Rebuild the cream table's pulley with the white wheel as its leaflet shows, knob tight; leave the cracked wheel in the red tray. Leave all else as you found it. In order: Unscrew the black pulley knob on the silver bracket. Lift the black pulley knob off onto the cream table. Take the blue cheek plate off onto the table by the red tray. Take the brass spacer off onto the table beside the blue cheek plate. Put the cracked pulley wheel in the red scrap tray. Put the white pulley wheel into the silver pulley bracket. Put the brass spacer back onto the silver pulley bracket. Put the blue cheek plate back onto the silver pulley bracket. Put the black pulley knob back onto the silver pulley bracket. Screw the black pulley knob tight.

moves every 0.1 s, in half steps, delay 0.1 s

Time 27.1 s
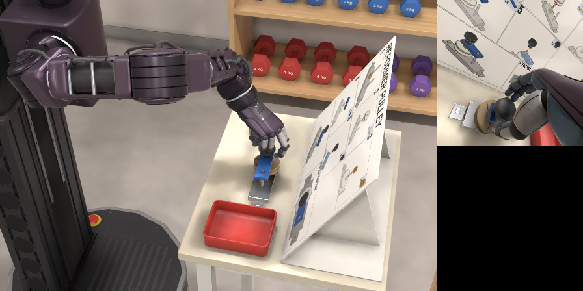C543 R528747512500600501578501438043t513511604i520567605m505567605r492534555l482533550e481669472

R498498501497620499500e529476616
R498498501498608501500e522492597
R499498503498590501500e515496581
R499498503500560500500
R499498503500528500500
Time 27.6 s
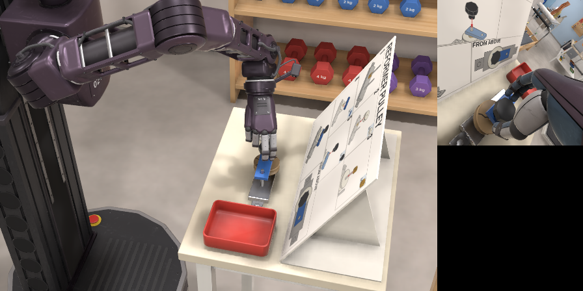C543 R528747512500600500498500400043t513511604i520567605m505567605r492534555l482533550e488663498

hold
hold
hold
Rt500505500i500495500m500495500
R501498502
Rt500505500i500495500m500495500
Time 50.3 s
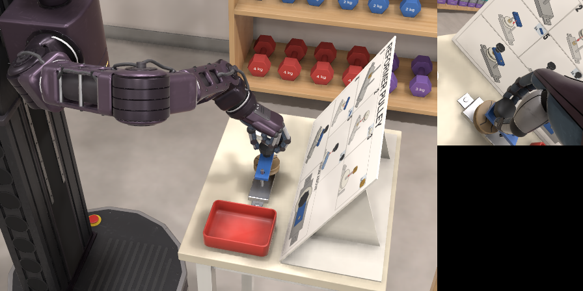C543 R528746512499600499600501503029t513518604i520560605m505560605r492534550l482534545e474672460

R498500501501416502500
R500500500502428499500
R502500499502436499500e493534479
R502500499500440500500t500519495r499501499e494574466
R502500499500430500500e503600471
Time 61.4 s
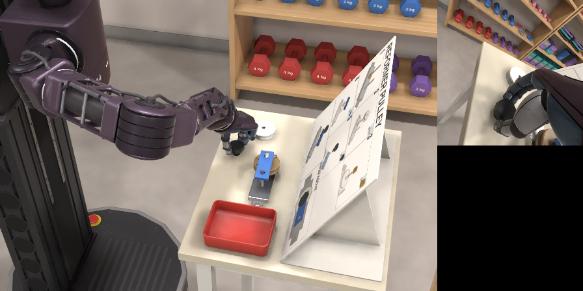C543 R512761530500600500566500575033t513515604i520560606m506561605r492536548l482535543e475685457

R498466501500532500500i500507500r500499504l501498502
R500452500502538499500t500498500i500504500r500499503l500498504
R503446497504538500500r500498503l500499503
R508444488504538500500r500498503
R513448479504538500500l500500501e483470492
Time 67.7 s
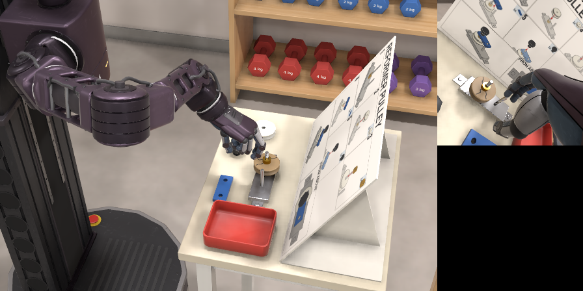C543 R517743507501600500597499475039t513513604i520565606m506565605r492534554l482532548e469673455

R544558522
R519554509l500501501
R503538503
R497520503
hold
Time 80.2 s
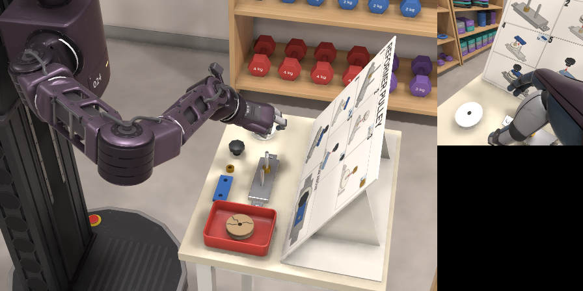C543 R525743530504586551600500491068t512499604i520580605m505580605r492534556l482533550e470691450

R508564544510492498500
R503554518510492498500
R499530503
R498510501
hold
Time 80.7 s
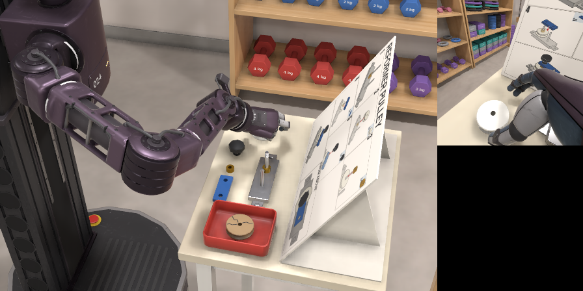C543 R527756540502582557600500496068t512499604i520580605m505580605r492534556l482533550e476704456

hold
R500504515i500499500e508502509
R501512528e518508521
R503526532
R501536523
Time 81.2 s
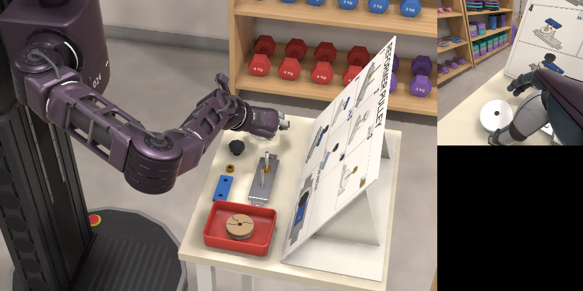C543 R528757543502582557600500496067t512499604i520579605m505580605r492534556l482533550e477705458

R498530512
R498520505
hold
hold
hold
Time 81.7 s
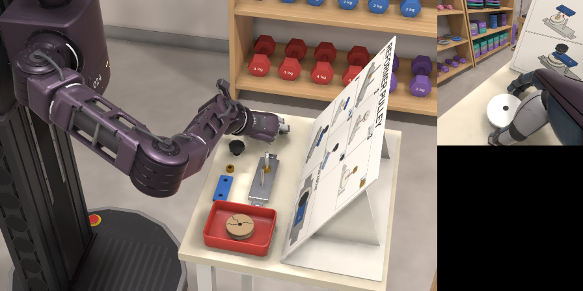C543 R528763546502582557600500496067t512499604i520579605m506579605r492534556l482533550e479710461

Rt500505500i500495500m500495500
hold
Rt500505500i500495500m500495500
Rt500505500i500495500m499495500
Rt500505500i500495500m499495500
Rt500505500i500495500m499495500
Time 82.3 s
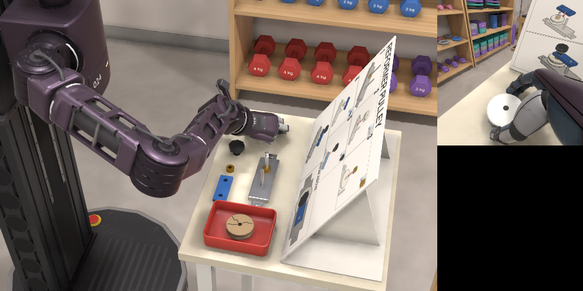C543 R528763546502582557600500496056t512505604i520572605m506575605r492534556l482533550e479710461

Rt501500500i500501500m499495500
Rt500499500i500501500m500495501
hold
Rt500505500i500498500m499499500
Rt501512500i500495500m499497500r500500498l500500498
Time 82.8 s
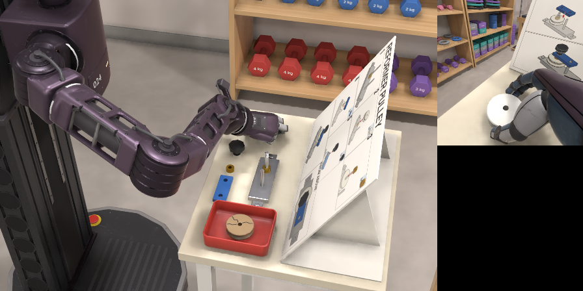C543 R528763546502582557600500496054t512505604i520572605m506571605r492534556l482533550e479710461

Rt501517499i499493500m499494499
R499496503500496500500i499493500m499493499r500500497l501500498
R501484502500486500500t501515498i499491499m499491498l501500498
R503462501500480500500r500500498
R501438497500482500500m500492499r500500498l500500498e500428491
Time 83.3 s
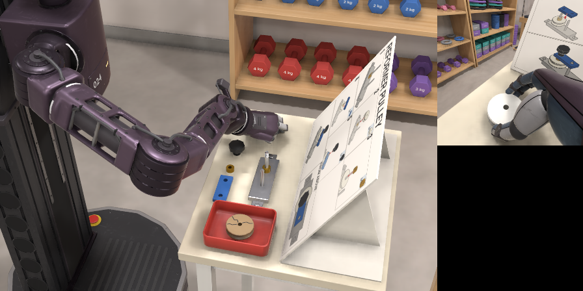C543 R528762546500582557600500500050t513509605i520571606m505571605r492533553l483533548e479708461

R500420485500486500500t501516498r500500498l500500498
R499412463498488501500
R499426437498490501500r500500498l500500498e460400467
R499450413500490500500
R499474402500490500500e447434468
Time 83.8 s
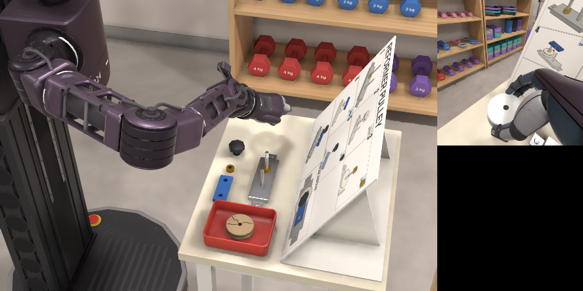C543 R528745538493582556599500513049t513508604i520570605m505571605r492533550l482533545e475687456

R503488401500490500500t500516499r500501499l500501499e446476460
R502502410500490500500e450526454
R501516428500490500500
R498522451500490500500t501516498r499501499l500501500
R499518477
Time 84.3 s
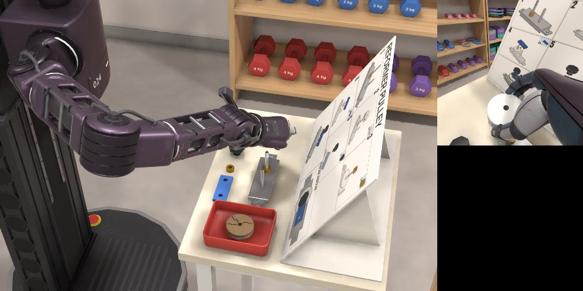C543 R529742515489582556598499521049t512508605i520570605m505571605r492534548l482534543e462685445

R499510494
hold
hold
R497500503498500501500
R497502503496500502500
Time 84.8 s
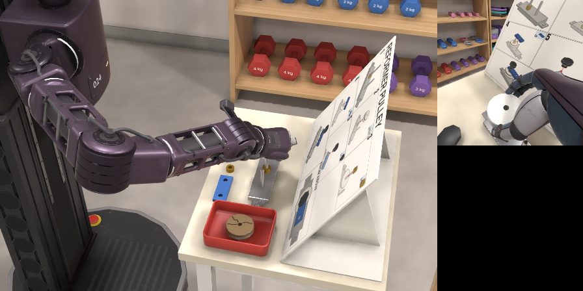C543 R529745512487582556597499523049t512508605i520570605m505571605r491535548l482535543e460689444

R497506503
R499510503
R499512503
R499510503
hold
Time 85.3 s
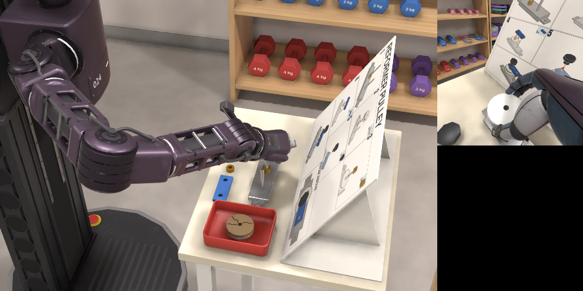C543 R528747512486583555597501523049t512508605i520570605m505571605r491535548l482535543e461689444

hold
hold
R498516501
R498532501
R499542503
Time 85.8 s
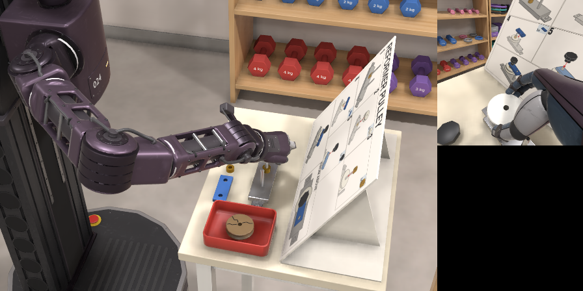C543 R528749512486583555597500523049t512508605i520570605m505571605r491535548l482535543e461690444

R499544503
R499530503
R498516501
R498506501499500498500
hold
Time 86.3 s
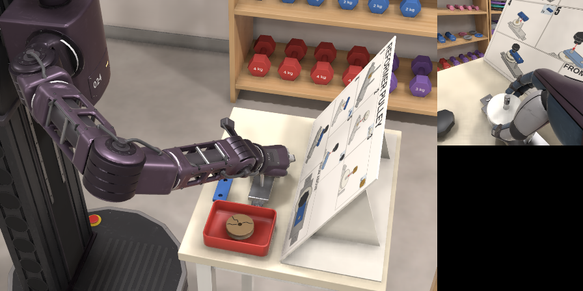C543 R528758512486583555597501524049t512508604i520570605m505571605r491535548l482535543e463695445

hold
Rt500512499i499494500m500494499r500501499
Rt500504500i500498500m500498500
Rt500499500i500501500m500501500r500499500
R499496503t500497500i500503500m500503500r500499500
R499484503t500495500i500505500m500505500
R499466503t500492500i500507500m500508500r500500503l500500501e495478498
R499446503t500494500m500505500r500499503l500499505e492468497
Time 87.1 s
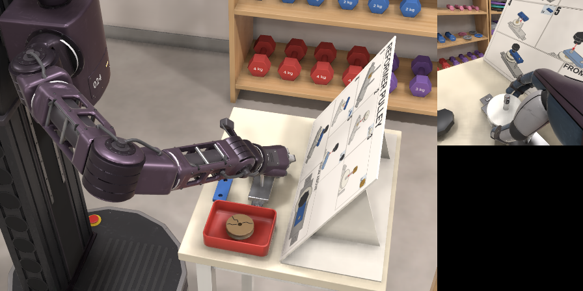C543 R528757512487583555597500524056t512505605i520574605m505574605r491535548l482535543e463695445

R497434503498500501500t500497500r500501504
R486442508487508501500r500500504l500499502e490438502
R472458510478516501500t500501500r500500504l500500501e491424508
R459472516471520499500r500499503l500500501e490440507
R453484516471522499500e488478498
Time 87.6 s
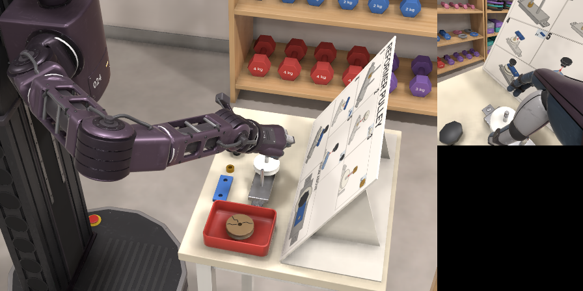C543 R526744512489587549598502518067t512499605i520579605m505579605r492534554l481533548e460682445

R450492515472524497500l501500501e496494500
R449500513472524497500
R452510514471524499500
R457522516471522499500l500500501
R469532514471522499500
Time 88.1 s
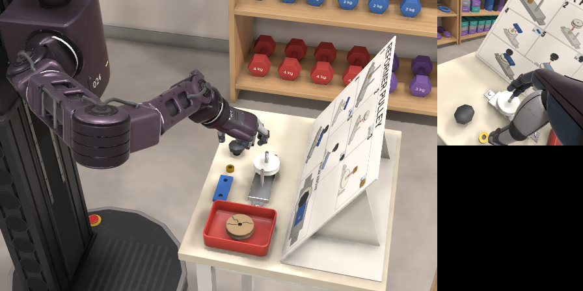C543 R512744515499597524600502495066t512500605i520579605m505579605r492534555l482533549e463678448

R479536511471522499500e563492555
R488534507471524499500l500499500e566486567
R494526507471522499500e562482573
R498518505e539484555
R499512503492504501500e518488527
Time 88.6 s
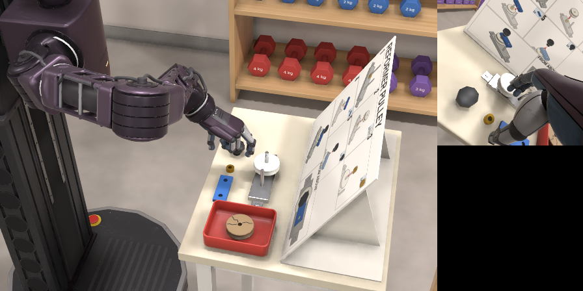C543 R509751516503600502597498477066t512500605i520579605m505579605r492534555l482533550e476676460

Re505494511
hold
R499500503500500500500
hold
hold
R499510503t500511500i500488500m500488500
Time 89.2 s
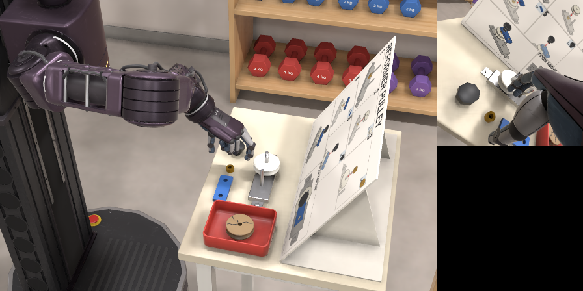C543 R509753516502600499597498476066t512500605i520579605m505579605r492534555l482532550e478674464

R499522503
R498530501t500511500i500488500m500488500
R498532501t500510500i500495500m500495500
R498532501t500503500i500495500m500495500
R501530502t500503500i500495500m500495500
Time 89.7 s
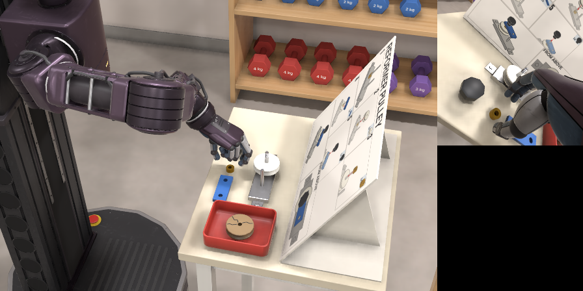C543 R508758516502600499597498476039t512513605i520565605m505565605r492534555l482532550e480679464

R501526502i500499500m500499500
R499518503t501507499i500497499m500497499r500500499e506512504
R499508503t500502500i500498500m500499500r500501500e503502503
Rt501507498i500495499m500496499r500500499e502502504
Rt500502500i500499500m500499500r500500501
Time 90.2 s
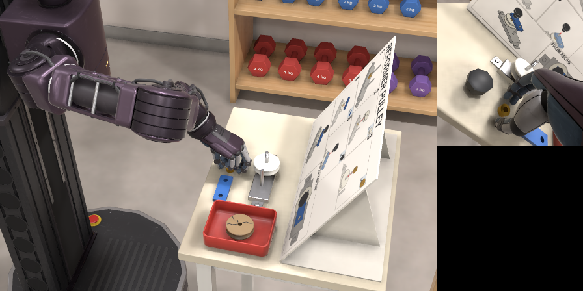C543 R509764516502600499597498476028t513519604i520560605m505561605r492534555l482532550e482683465

Rt500499500i500501500
Rm500501501
Rt500503501i500497501m500496501
Rt500504500
Rt500505500i500495500m500495500
Rt500505500i500493500m500494500
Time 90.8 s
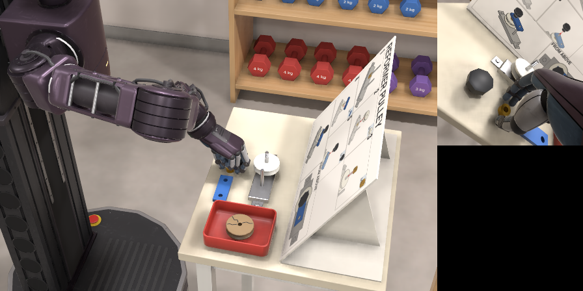C543 R509764516502600499597498476022t513522605i520557606m505557606r492534556l482532550e482683465

Ri500494500m500494500
Rt500504500i500494500m500494500
Rt499500500i500493500m500499500
Rt500502500i500497500m500498499
R498500501t500507498i499497499m500496498r500500499
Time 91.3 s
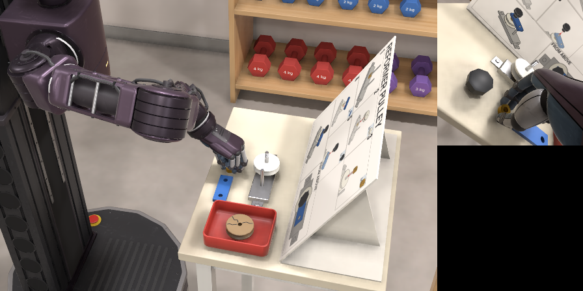C543 R509764516502600499597498476012t513525605i521548606m505551606r492534556l482532550e482683465

Rt501513496i499497498m500494497r500500497l501501498
R498494501t501511497i499497498m500495498
R499482503i499496498l501500498
R499462503r500500498l500500498
R499438503m500494497r500500498e481450497
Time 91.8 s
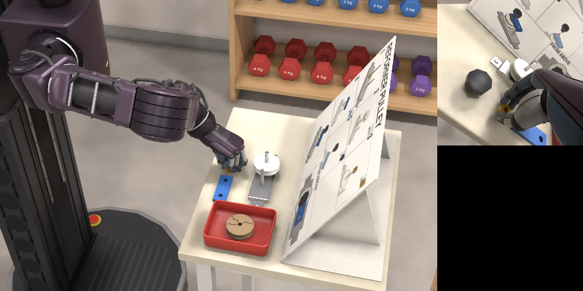C543 R508763516502600499597498476010t513527605i520549606m505551606r492534553l482533548e481682465

R507422501e473434494
R523410499t501510497r500500498l500501498e466430493
R550422494r500500498e471446493
R578454488t501511497r500500498e487474499
R584490488r500501498l500501498e504500505
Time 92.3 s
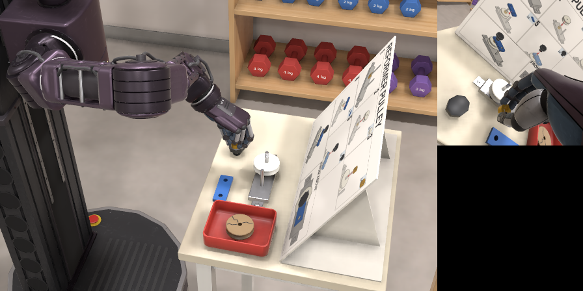C543 R513744515502600499597498476010t513527605i520549605m505550605r492534550l482534545e475668463

R570514490t501512496i499495498e514516507
R543520494t501513496i499494498m500493497e513520505
R519516498r500501499e508512503
hold
R498502501
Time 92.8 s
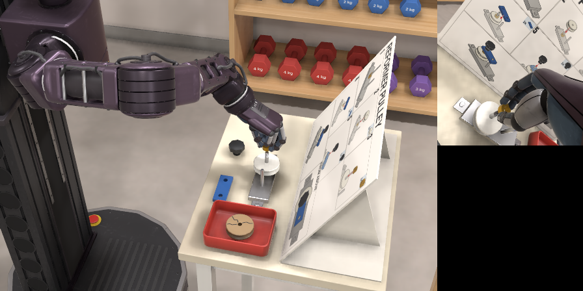C543 R528745512502600499597498476010t513527605i521548605m506550605r492535548l482535543e477670465

hold
hold
hold
R499502503
R499504503
R499508503
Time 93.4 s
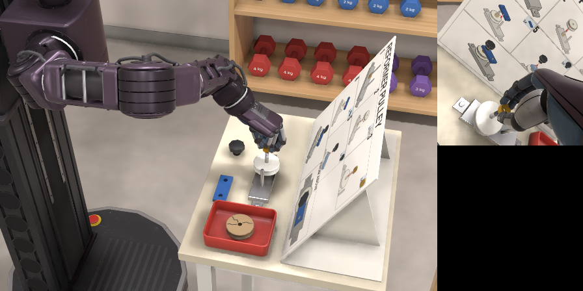C543 R528746512502600499597498476010t513527605i521548605m506550605r492535547l482535543e477670465

R499510503
R498512501
R498510501
R499506503
Rt502513496r499501499
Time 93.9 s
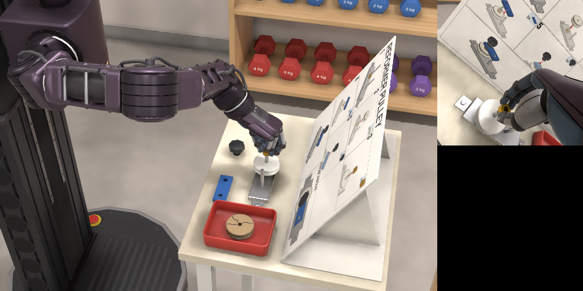C543 R528749512502600499597498476010t513527605i521548605m506550605r492535547l482535543e478672465

hold
hold
R498518501
R498534501
R499530503
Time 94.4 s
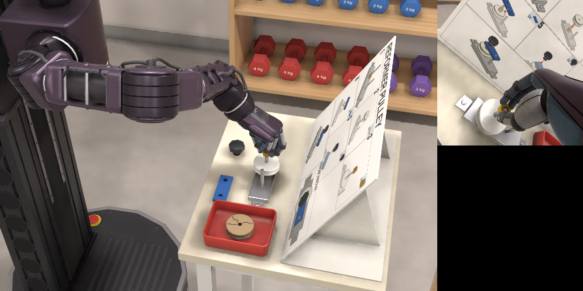C543 R528750512502600499597498476010t514527605i521548605m506550605r491536547l482535543e478673465

R499516503
hold
hold
R499500503
hold
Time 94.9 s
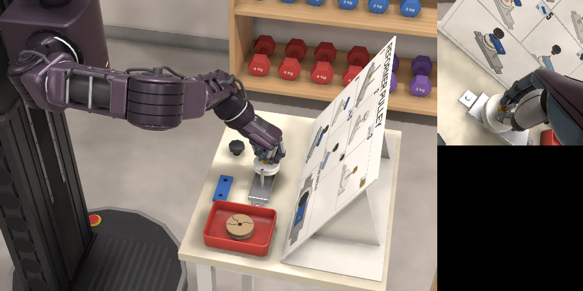C543 R528755512502600499597498476010t514527605i521548605m506550605r491536547l482535543e480677465

hold
Rt501507498i499497499m499496499
Rt500501500i500499500m500499500
Rt500498500i500502500m500502500
R498494501t500496500i500504500m501504500
